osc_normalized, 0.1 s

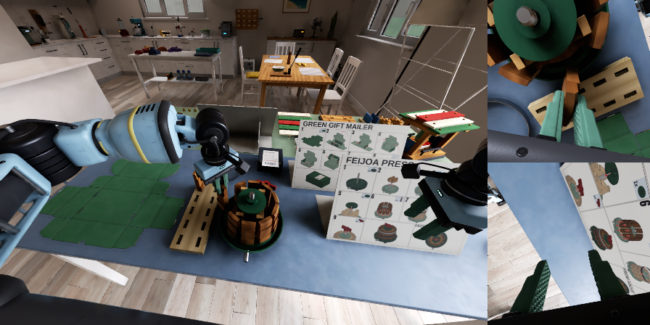R 419 -375 221, 0 -1 -100, 98 -22 0, 48. L 491 117 193, 0 -1 -100, -75 66 -1, 13. Base. Camera 183 10 587, 73 9 -67, 12 -99 0

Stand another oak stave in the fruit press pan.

[0.000, 0.000, 0.000, 0.000, 0.000, 0.000, 0.13, -0.053, -0.033, -0.027, -0.003, -0.004, -0.263, 1.00, 0.000, 0.000, 0.000]
